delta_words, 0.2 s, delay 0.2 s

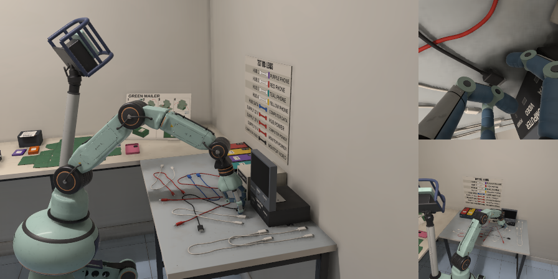R 92 703 1337, 25 97 -6, 94 -26 -23, 52, tips 0 28 103, 33 16 143, -32 17 143. Base. Camera 710, -1 30 95, 100 2 0

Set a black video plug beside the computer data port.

R left 2 up 4 tipleft 1 close 2t500500500i500498500m500499500 B500500500
